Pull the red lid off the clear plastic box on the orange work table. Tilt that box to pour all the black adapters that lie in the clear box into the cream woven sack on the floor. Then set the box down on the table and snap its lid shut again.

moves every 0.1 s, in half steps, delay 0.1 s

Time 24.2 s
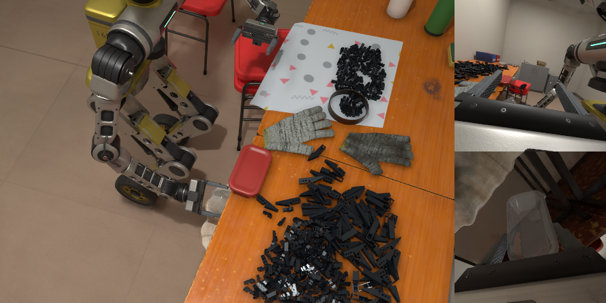C559 R504839402596489473517448584090e409787425 L521753501466479409406500535110e500749609

hold
hold
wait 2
R501496493512502505500
R501492486524504509500
R499486476541506516500
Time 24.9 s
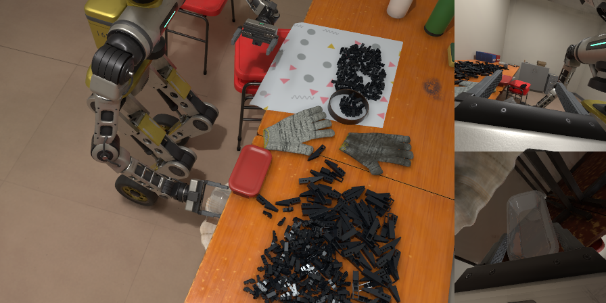C559 R504839401596493472520444580090e406786424 L521753501466479409406500535110e500749609

R500482469556508520500
R500480469563508521500
R500480472563508521500
R495482475563510518500
R487482481563512515500
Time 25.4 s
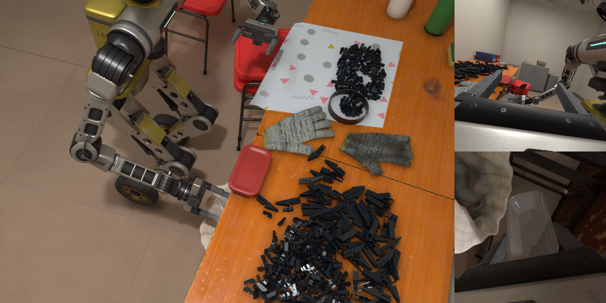C559 R504834393592527470537416539090e393781423 L521753501466479409406500535110e500749609

R471486491560520508500
R454490499560526503500e490518613
R443496503560532500500e493508600
R442496501560534500500e498502587
R442496504560534500500e501498574
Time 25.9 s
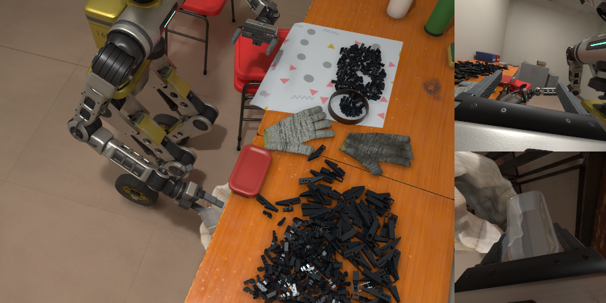C559 R493831392584547473542412477090e391784449 L521753501466479409406500535110e500749609

R444494505560532500500e500494557
R445484501558532499500e500494544
R447468492557534497500
R450436479551534495500
R453408466546534494500
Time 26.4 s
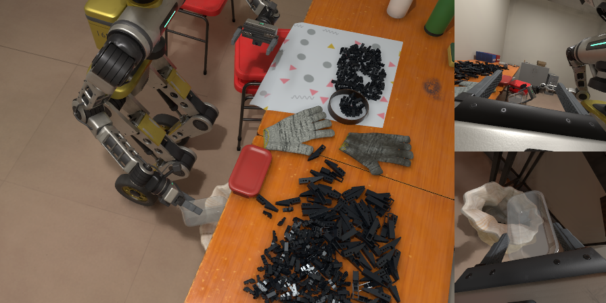C559 R478825392577560478525440424090e390782460 L521753501466479409406500535110e500749609

R453392459544536494500
R454386455542536496500
R459384456541536498500
R467384455540536499500
R487384456535538505500e517506392
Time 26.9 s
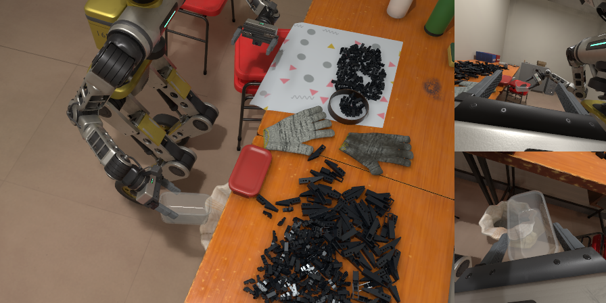C559 R465796381571567478494475403090e387782447 L521753501466479409406500535110e500749609

R507382460530540514500e534500355
R520380460527542520500
R525384461526544522500
R533398463520548519500e541406319
R543420463514552514500e515374347
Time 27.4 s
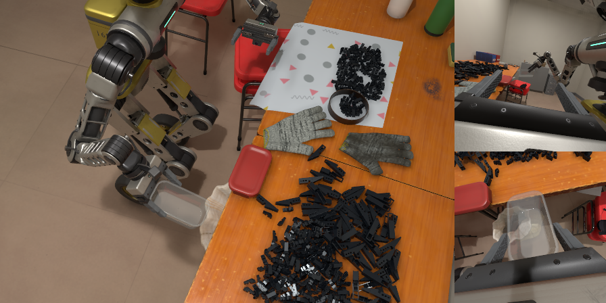C559 R468765370551582474458498409090e398771402 L521753501466479409406500535110e500749609

R559452466508560506500e513374384
R571478470501562498500e530392416
R559492479497550495500
R541496485497536495500
R535498490498528496500
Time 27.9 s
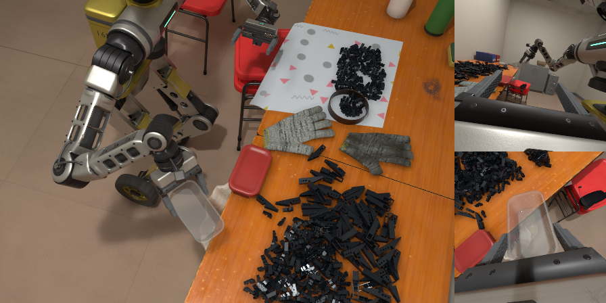C559 R482756363530585457420498441090e404744380 L521753501466479409406500535110e500748609

R535498490500526497500
R533498488500528497500
R533500486497530497500e563504490
R537500487496532499500e585544500
R541500488497534497500e593544507 L500500500
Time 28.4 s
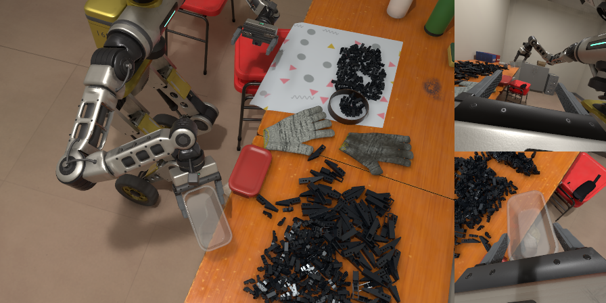C559 R491756359518584449406499465090e419740375 L521753501466479409406500535110e500749609

R541502488494536498500e578514502
R541514488488540498500e565482497
R543522486482542500500e563464495
R542532483479544501500e567460498
R540540483476546501500e574460504
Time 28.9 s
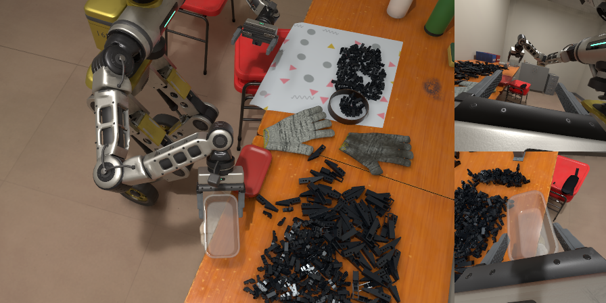C559 R502759355497578437400498502090e439736375 L521753501466479408406500535110e500749609

R537544484475544502500e579468514
R530550489477536502500e566494521
R521556494483524502500
R510554498492512501500
R503544500
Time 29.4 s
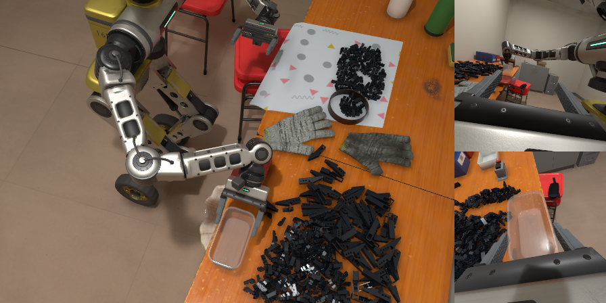C559 R510772351473564428406499535090e454736380 L521753501466479409406500535110e500749609

R500528500
R499516502e498498499
hold
R500504500500500500520
hold
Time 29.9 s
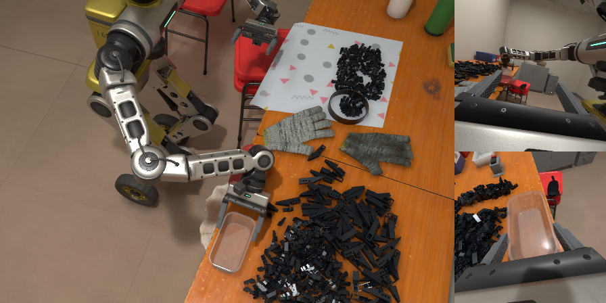C559 R510777351473564428407500536090e454736380 L521753501466479409406500535110e500749609

R500502500
hold
hold
hold
R500488500e500488497
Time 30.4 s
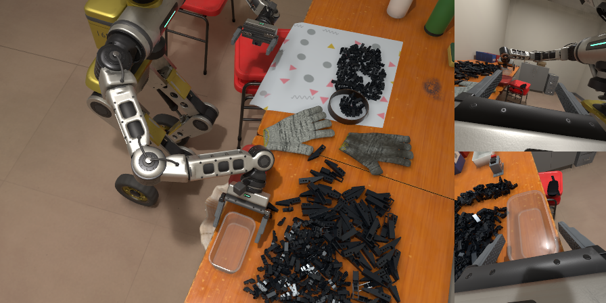C559 R510778351473564428407500536110e454736380 L521753501466479409406500535110e500749609

R500472503e502472494
R502454510503500500500e504458493
R505446525507500498500e505454494
R513456557512500495500e514448499
R520474589518500494500e528450507
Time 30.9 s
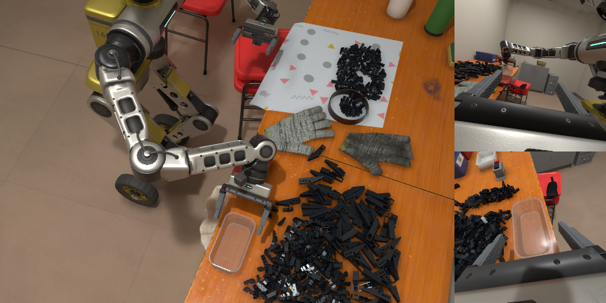C559 R512767358474568431406500535110e456725379 L521753501466479409406500535110e500749609

R525484608522500492500e535452514
R525492617525500492500e537450518 Le500500500
R524498621526500490500e541448523 Le499500502
R526506623526500490500e540448527
R526514620526500490500e541458532
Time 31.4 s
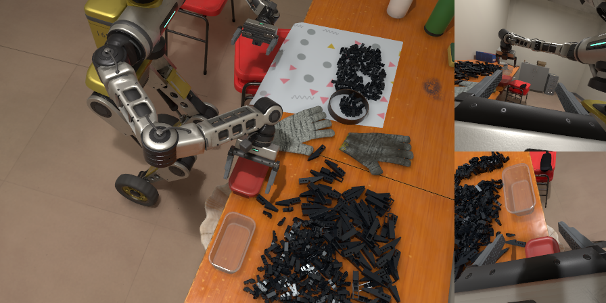C559 R519765389481583447406500535110e466712384 L521753501466479409406500535110e500749609

R525520611525502492500e539472532
R520518586519502495500e531490525 Le504494501
R513512557514500496500
R507506529
hold
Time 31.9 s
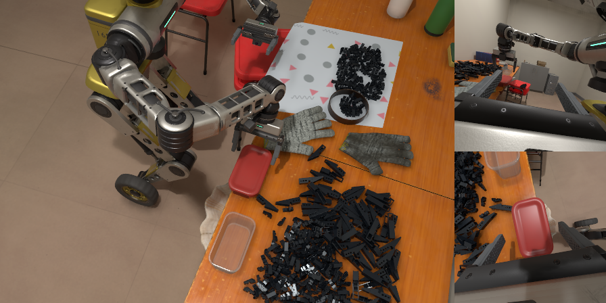C559 R523769408485590460406500535110e473709389 L521753501466479409406500535110e500748609

hold
hold
hold
R500512497
R498526493
R497542487
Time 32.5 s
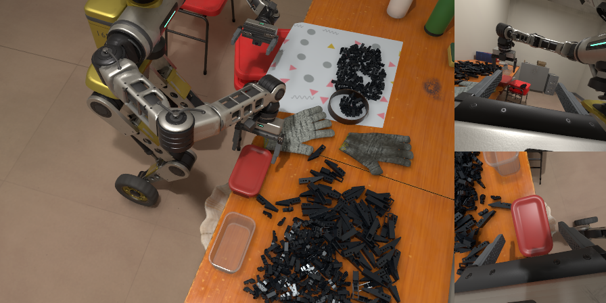C559 R523770408485591460406500535110e473710389 L521753501466479409406500535110e500748609

R496552486
R496556486
R496552489
R496542492
R498534496
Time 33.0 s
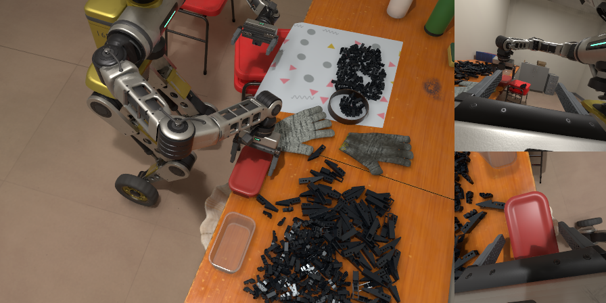C559 R522784405485591460407500535110e472717388 L521753501466479409406500535110e500748609

R500522497
R500512500
R500504500
R500502500500500500469
R500500500
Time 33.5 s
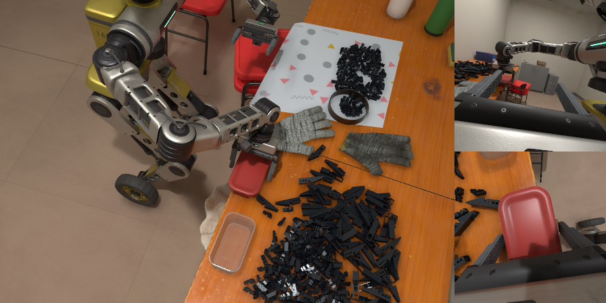C559 R522788404485591460407500536105e472718388 L521753501466479409406500535110e500748609

hold
hold
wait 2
R500488500
R500470497
R498442490
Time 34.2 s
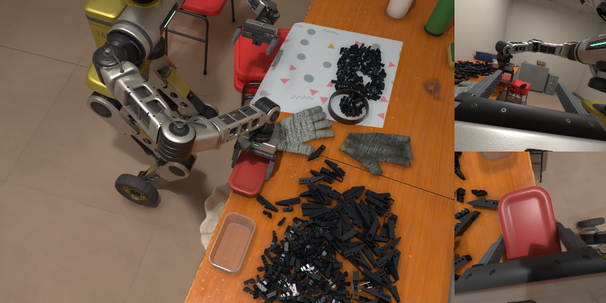C559 R522785404485591460406500535097e472717388 L521753501466479409406500535110e500748609

R495420481
R491414464498500499500
R485426443495500496500
R479454415492500494500e441474467
R474478393489502491500e431486464
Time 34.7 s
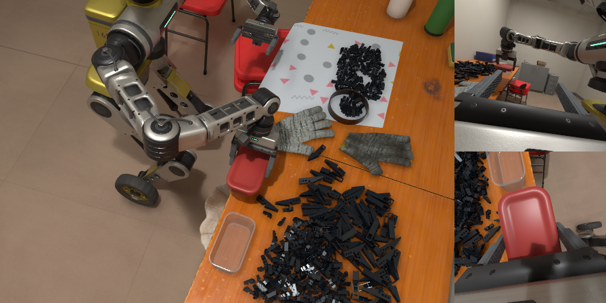C559 R518766391488590458406504535097e462708382 L521753501466479409406500535110e500748609

R472492383486502491500e431498467
R470494382485500490500
R470496382486500489500
R471498385486502489500
R473504400489502491500
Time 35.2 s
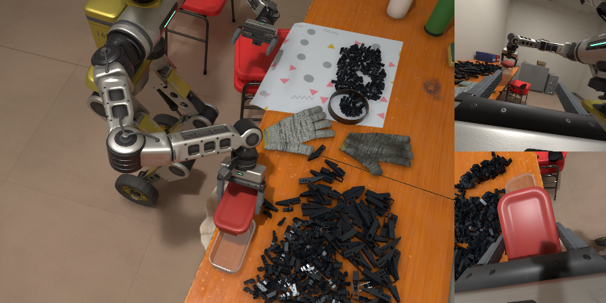C559 R510765360496585447408517535097e442710374 L521753501466479409406500535110e500748609

R480510421492500494500
R486512447
R493510471
R496506486
hold
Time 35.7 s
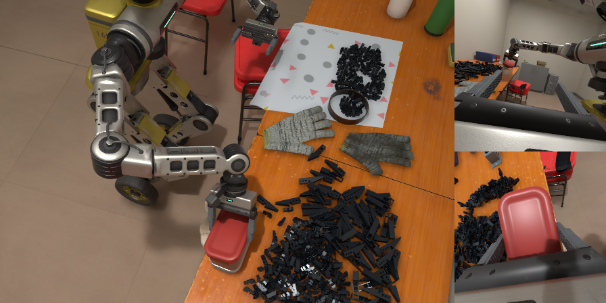C559 R507767347498583444409521535097e436712373 L521753501466479409406500535110e500748609

hold
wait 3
R503498503
hold
hold
hold
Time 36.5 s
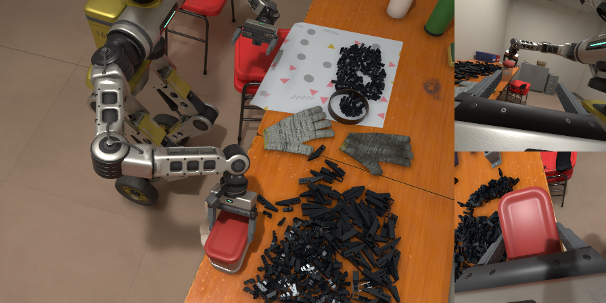C559 R507767347498583444409521535097e437712373 L521753501466479409406500535110e500748609

R500516500
R500530500e507502501
R498530499
R500522500
R501514496
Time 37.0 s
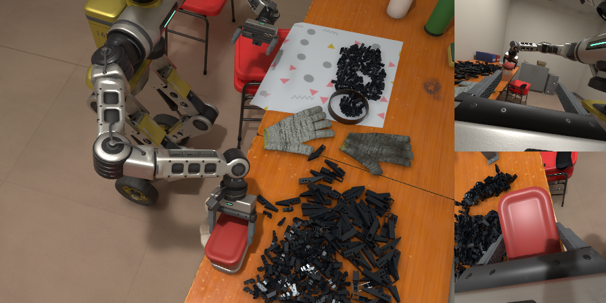C559 R507773347498583444409521535097e437713373 L521753501466479409406500535110e500748609

R505506491
R507502488500500503500
R507502488502500504500
R506506489506500508500
R505508491511500509500
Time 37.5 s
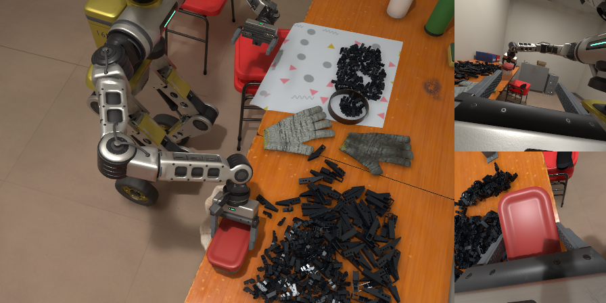C559 R508774344495584446408517535097e441713373 L521753501466479409406500535110e500748609

R504510493512498510500
R504510493512498510500
R502510494512500510500
R504510495512500510500
R503510497512500507500
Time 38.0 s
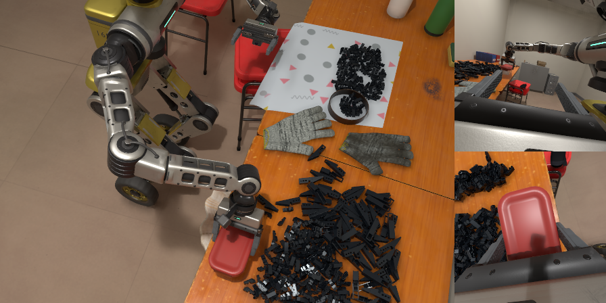C559 R509777342487589457407503536097e446714375 L521753501466479409406500535110e500748609

R501508498507500504500
R501510498504498501500
R501514498
R501520498
R501524498
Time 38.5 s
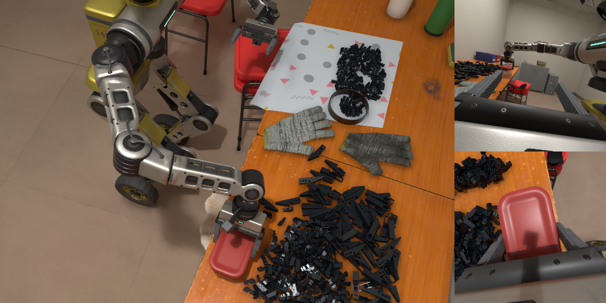C559 R509778342485591461407500536097e448714375 L521753501466479409406500535110e500748609

R501524498
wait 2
R500520497
R500514497
R500510497
R501506498500500500513
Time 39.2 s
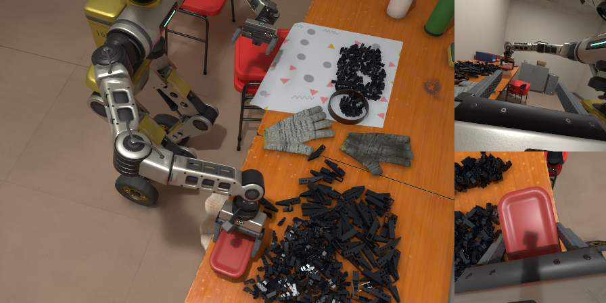C559 R509778342485591461407499536097e448714375 L521753501466479409406500535110e500748609

hold
R500504497
R498498499
R500496500
R500488500
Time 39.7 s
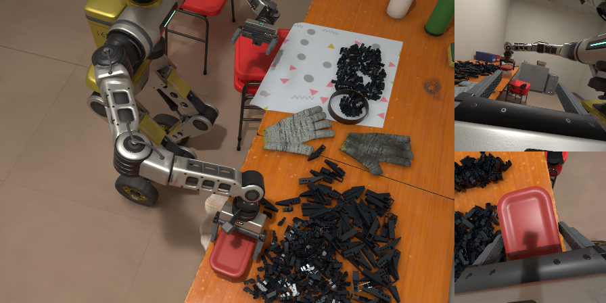C559 R509779342484591461407499536110e448714375 L521753501466479409406500535110e500748609

R499474502
R496452505
R491436508
R476426516
R464424525e457472493
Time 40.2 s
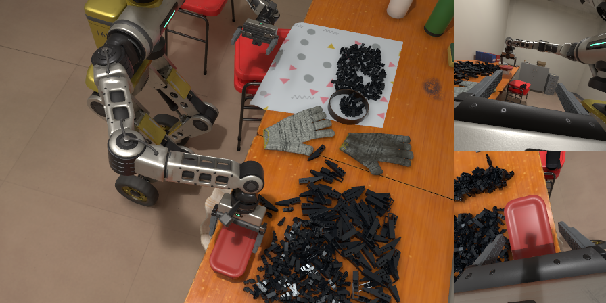C559 R507765344485591461406500535110e444710374 L521753501466479409406500535110e500748609

R457424530e455470494
R456430531e457478496
R466448526
R478466518
R489484507
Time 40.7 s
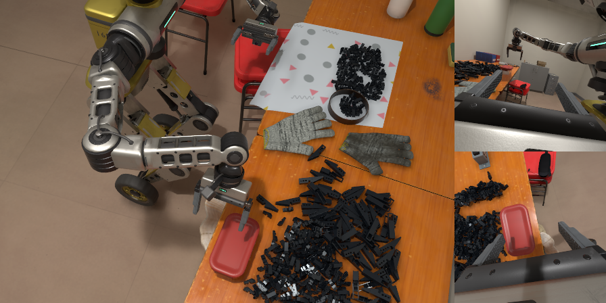C559 R497749351485591460406500535110e434705373 L521753501466479409406500535110e500748609

hold
hold
R500500500
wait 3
R498500499
hold
hold
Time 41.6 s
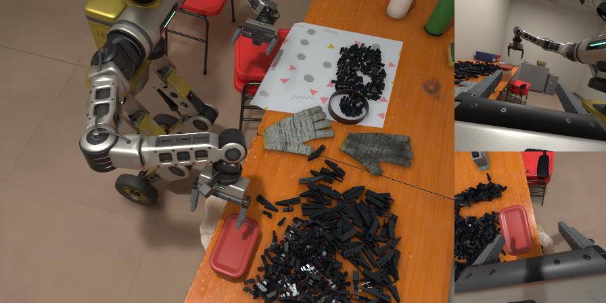C559 R497748351485591461407500536110e433705373 L521753501466479409406500535110e500748609

hold
hold
hold
hold
hold
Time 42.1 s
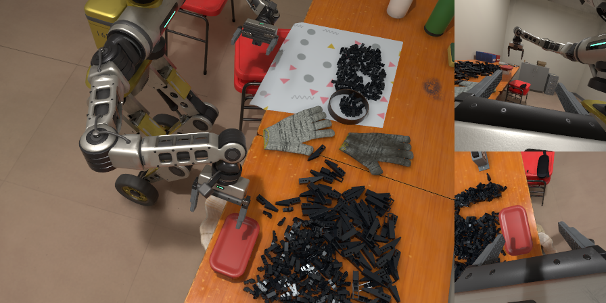C559 R497748351485591461407500535110e433705373 L521753501466479409406500535110e500748609

hold
hold
hold
hold
hold
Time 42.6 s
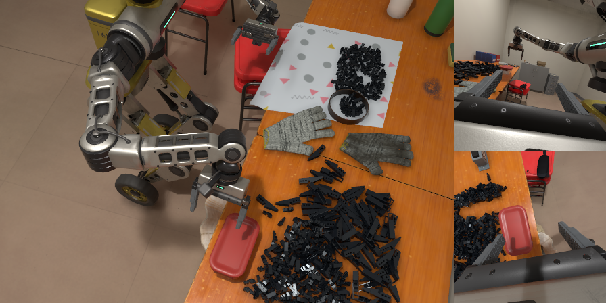C559 R497748351485591461407500535110e433705373 L521753501466479409406500535110e500748609

done
